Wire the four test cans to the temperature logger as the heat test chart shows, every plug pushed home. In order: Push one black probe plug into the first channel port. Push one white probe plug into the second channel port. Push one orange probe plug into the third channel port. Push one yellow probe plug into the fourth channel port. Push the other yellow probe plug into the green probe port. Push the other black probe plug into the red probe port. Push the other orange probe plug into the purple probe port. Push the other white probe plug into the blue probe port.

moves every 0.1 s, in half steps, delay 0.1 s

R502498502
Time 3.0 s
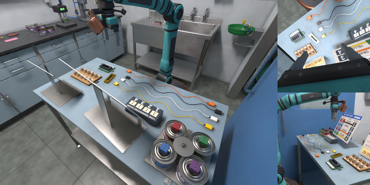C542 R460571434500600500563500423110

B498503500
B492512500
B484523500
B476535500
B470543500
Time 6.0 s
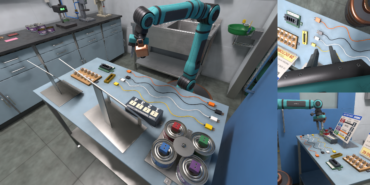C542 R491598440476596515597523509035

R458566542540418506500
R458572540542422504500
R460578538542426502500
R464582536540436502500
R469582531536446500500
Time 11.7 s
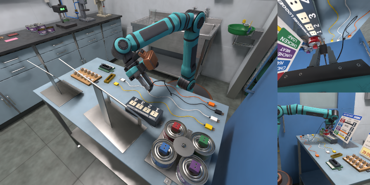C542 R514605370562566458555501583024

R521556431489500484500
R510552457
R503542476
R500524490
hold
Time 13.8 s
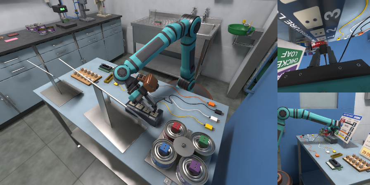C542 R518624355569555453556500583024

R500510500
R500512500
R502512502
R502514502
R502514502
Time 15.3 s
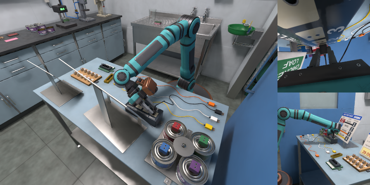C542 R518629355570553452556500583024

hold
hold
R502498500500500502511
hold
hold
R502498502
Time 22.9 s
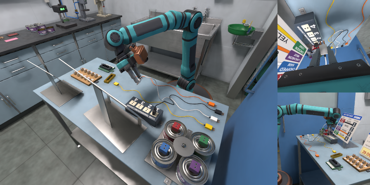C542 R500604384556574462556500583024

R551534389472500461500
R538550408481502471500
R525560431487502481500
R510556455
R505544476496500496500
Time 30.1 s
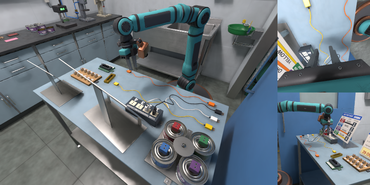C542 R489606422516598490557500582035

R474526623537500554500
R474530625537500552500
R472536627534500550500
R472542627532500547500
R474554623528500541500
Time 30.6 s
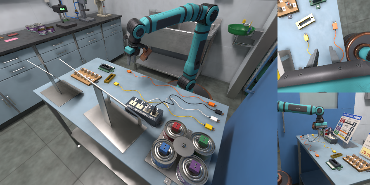C542 R482612448477596516557500582035

R477562615524500533500
R482570593517500523500
R487570569511498516500
R494562542506498510500
R499548522
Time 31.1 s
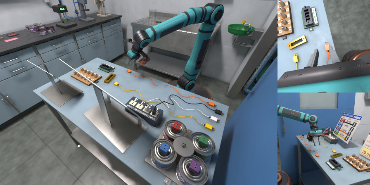C542 R477625471456585530557501582035

R502530508502500502500
hold
hold
hold
R502518500
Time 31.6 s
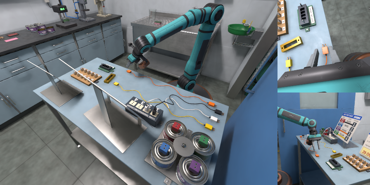C542 R477632474454583531557501582035

R500538500500500498500
R500558500
R502564502500502498500
R502554502
R504540502
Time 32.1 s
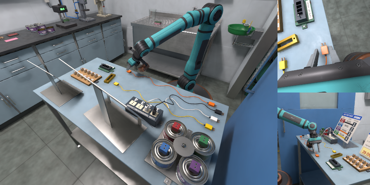C542 R477640473455584531557500582035

R502520500
hold
hold
hold
R502496500500500500465
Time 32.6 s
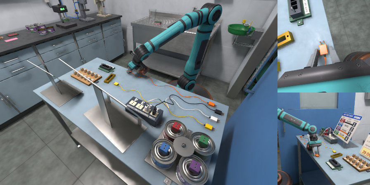C542 R477646474455584532558500582035

hold
hold
hold
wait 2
R502480502
R502458498
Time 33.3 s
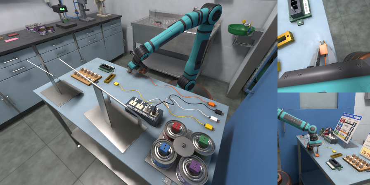C542 R477645473456584532558500582024

R505428482496500496500
R510410459494500492500
R519402427487500483500
R525404401483500473500
R529412387476500463500
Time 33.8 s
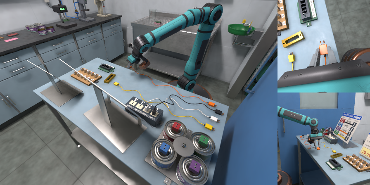C542 R479629466461588528558500582024

R530422380470498457500
R530432382466498454500
R530442382464500450500
R528448383463500448500
R529454385463500446500
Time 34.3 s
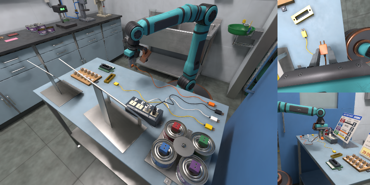C542 R485614440492599506557500582024

R529458385461498446500
R531464384461500446500
R530468382461500446500
R530474378461500446500
R528480377461500446500
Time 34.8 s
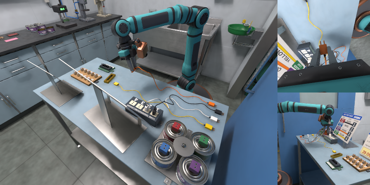C542 R491606415530593480557499582024

R528486373461500448500
R528494369464500450500
R530506364466500454500
R526522367472500459500
R520536377476500467500
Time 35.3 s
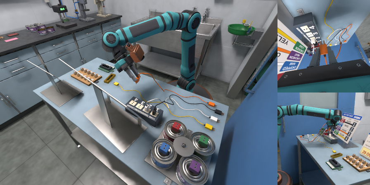C542 R497604387561568459556500583024

R513550399483502477500
R508558426489502486500
R504552454494502492500
R501542476
R500524490
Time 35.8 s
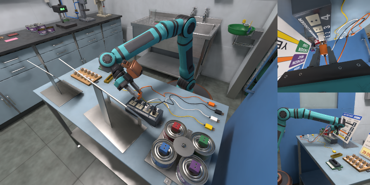C542 R499615368569555453556500583024

hold
hold
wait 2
R500502500
R500508500
R500512500
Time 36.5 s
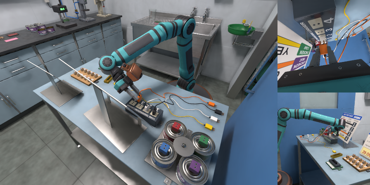C542 R499618368569554453556500583024

R502512500
R502510500
R502510500
R502510500502500500500
R502512502
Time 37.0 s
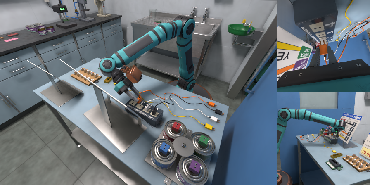C542 R499621367569554453556500583024

R502512502
R502512502
R502510500
R502510500
R502510500
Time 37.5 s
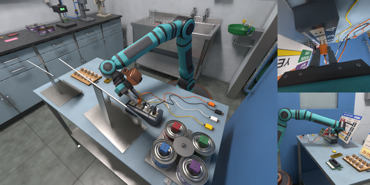C542 R499624367569555453556499583024

R502510502
R502510502
R502512502
R500512500
R500514502
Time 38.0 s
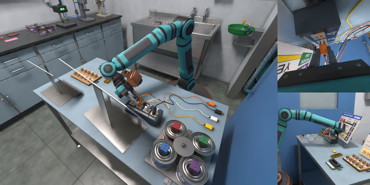C542 R499626367570554453556500583024

R500516502
R500516502500500502500
R500516500
R500520500
R500522500
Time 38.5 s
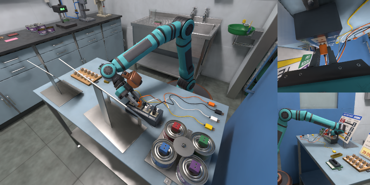C542 R499628367570553453556500583024

R500520500
R500526500
R500498500502500502500
hold
hold
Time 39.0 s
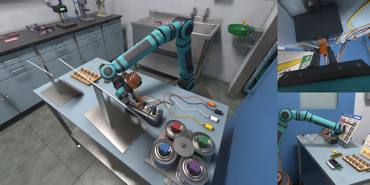C542 R499629367570553452556500583024

hold
hold
hold
R502496502500500500500
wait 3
R502496502500500500511
hold
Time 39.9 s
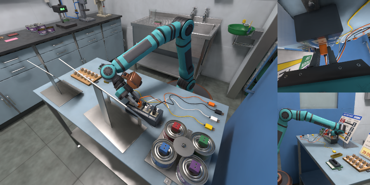C542 R499629367570554453556499583024

hold
hold
R500496500
R496482502500500502500
R492460506
R487426513502500504500
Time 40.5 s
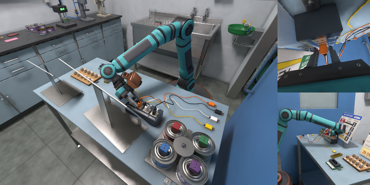C542 R499628367570554453556499583035

R481400523504500506500
R474390547511500516500
R467398574517500525500
R461424596526500539500
R455454604530500549500
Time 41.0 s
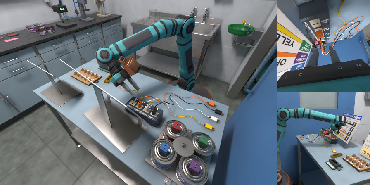C542 R494610375566562456556499583035

R451480602537500554500
R449496599539500558500
R448506593541500560500
R446514589541500562500
R446520587543500562500
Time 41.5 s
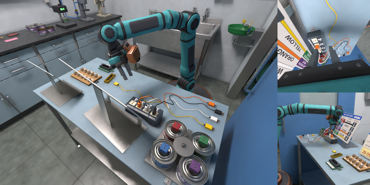C542 R483604396535590476556500583035

R444524585543500562500
R444530583543500562500
R442534583541500562500
R442542581541498560500
R440550581539498558500
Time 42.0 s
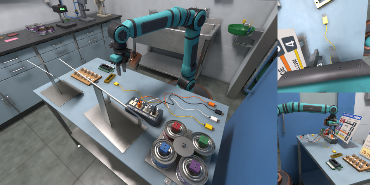C542 R471610414492599506557500582035

R442560575534498550500
R447566567528500543500
R458570552522500531500
R470568539515500521500
R483558523
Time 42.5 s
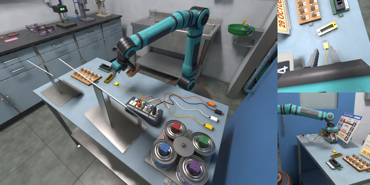C542 R458623430458587528556500583035

R493542512504498506500
R498522504
hold
hold
hold
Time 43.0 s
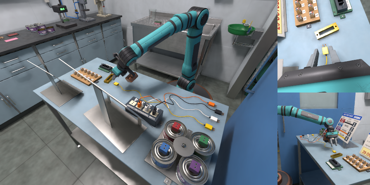C542 R456632433454583531556500583035

R502518502498502498500
R504538500
R504560500
R502564500
R502554502
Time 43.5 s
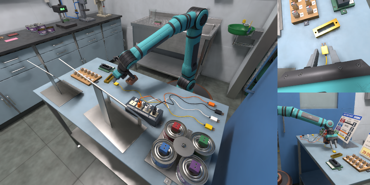C542 R456639432455584531557500582035

R502538502
R504520502
R502508500
hold
hold
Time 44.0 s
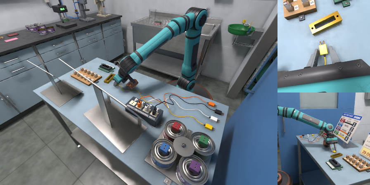C542 R456646433455584531556500583035

hold
R502496502500500500465
hold
hold
hold
hold
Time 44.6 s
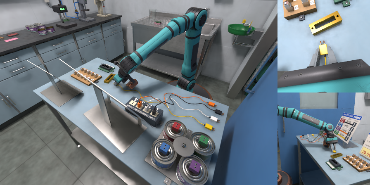C542 R456646433455584531556500583024

hold
R502478500
R504456498498500498500
R509426488494500492500
R519406475489500484500
R530394457481500471500
R541394442472500459500
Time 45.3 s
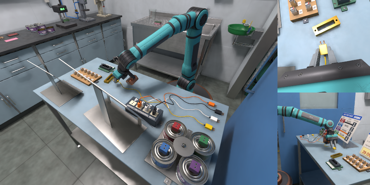C542 R457636431458586528557500583024

R547404432466500450500
R549416428461500444500
R550428424459500440500
R550436424457498438500
R552444423457498436500
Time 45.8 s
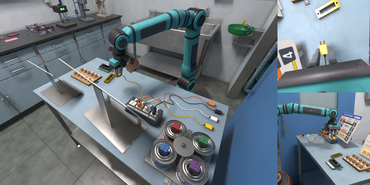C542 R467616417492599506557500582024

R552450421455498436500
R554456417455500434500
R556464413455500436500
R558476407457500436500
R559488401459500440500
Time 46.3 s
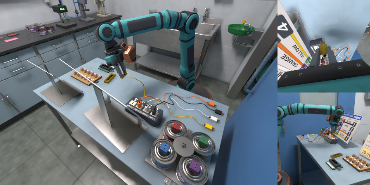C542 R478605399537589475556500583024

R555510401463500446500
R550532406468500453500
R536552422476500465500
R521562441483500475500
R510558463
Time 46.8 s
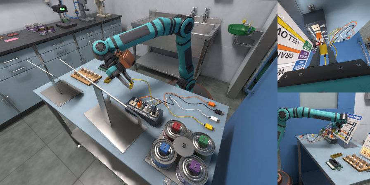C542 R488608379566561455556500583024

R503546480496502492500
R502524492
hold
hold
hold
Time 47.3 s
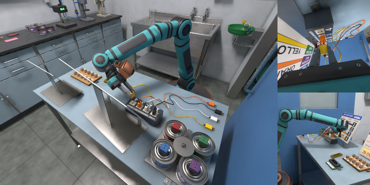C542 R489617374569554452557500582024

hold
R502502500
R502508500
R504512500
R504512500500498502500
R504510500
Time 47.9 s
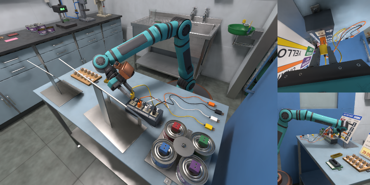C542 R489619374569554452557500582024

R502510500
R502512500
R502512500
R502510500
R502510502
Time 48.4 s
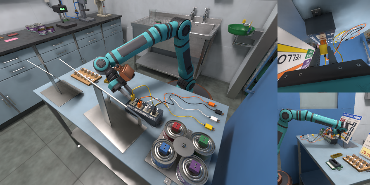C542 R489622374569555453556500583024

R502512502
R502512502
R502512500
R502510500
R502512500
